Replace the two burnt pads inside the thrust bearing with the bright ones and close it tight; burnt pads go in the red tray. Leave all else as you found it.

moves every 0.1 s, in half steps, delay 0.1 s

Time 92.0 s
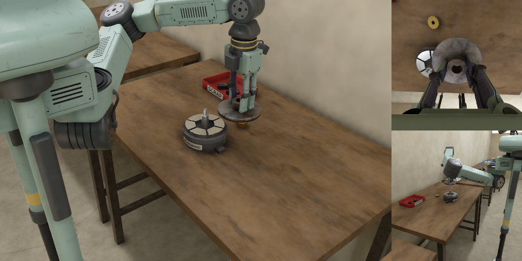C534 R526623471500600500563500422040e449585507

R414490540e400500494
R425500535e415516496
R443510527e428504490
R465518517e450492488
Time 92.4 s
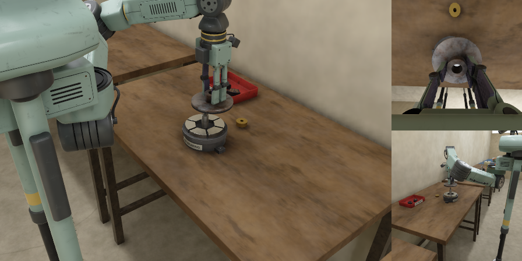C534 R509623479500600500563500422040e428585506

R485520506e472486490
R496512501e490492495
Re495494497
hold
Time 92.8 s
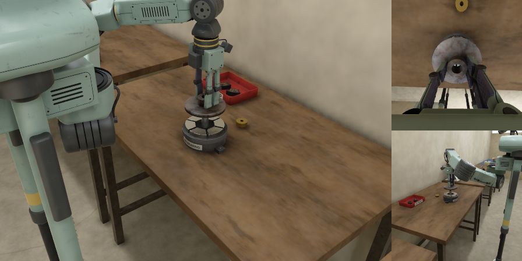C534 R506627481500600500563500422040e420583504

hold
R500506500
R500516500
R500520500
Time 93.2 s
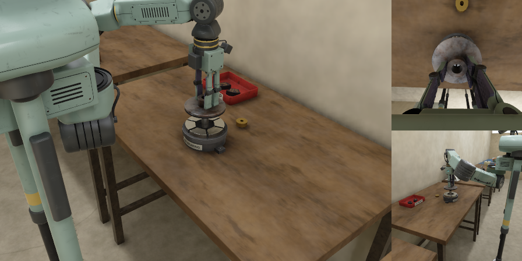C534 R506628481500600500563500422040e420583504

R500522500
R500524500
R500528500
R500528500
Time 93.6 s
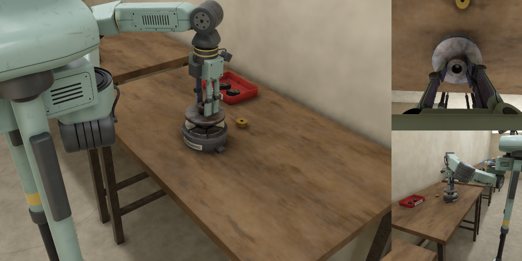C534 R506634481500600500563500422040e420586505

R500528500
R498520501
R500512500
R500504500
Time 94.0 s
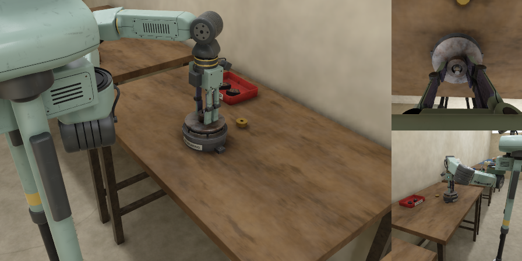C534 R506640481500600500563500422040e420589506

hold
hold
R500496500500500500500
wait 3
R500500500500500500514
hold
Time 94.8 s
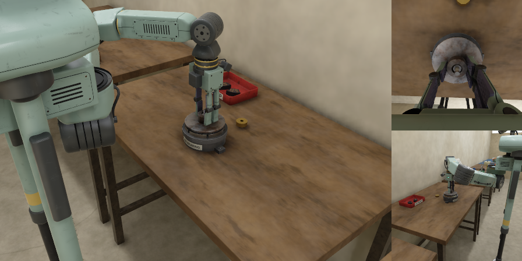C534 R506641481500600500563500422040e420589506

hold
hold
hold
hold
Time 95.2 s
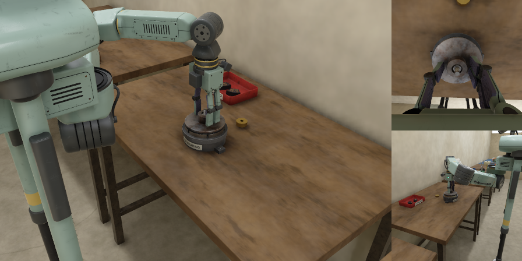C534 R506641481500600500563500422054e420589506

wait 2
R500490500
R500476500
R500456500499500498500
R501444502499498498500
R511446509500488500500
